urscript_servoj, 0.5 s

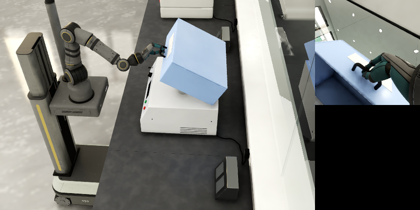R joints 46 -3 28 123 136 61 -141, 550 5 391, 86 35 -36, 33 13 93, 0, tips 12 38 103, 18 43 104, 3 36 102. Torso joints 506. Camera 750 -1607 1489, -11 73 -67, 99 11 -5
servoj([0.7944, -0.0437, 0.4961, 2.1472, 2.3792, 1.0580, -2.4550])
rq_move(255)
set_thumb([0.012, 0.038, 0.103])
set_index([0.018, 0.043, 0.104])
set_middle([0.003, 0.036, 0.102])
set_torso([0.506])

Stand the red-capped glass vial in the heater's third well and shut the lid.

servoj([0.8203, 0.0588, 0.4271, 2.4209, 2.2609, 1.3060, -2.6546])
set_thumb([0.016, 0.059, 0.091])
set_index([0.016, 0.026, 0.095])
set_middle([0.004, 0.034, 0.100])
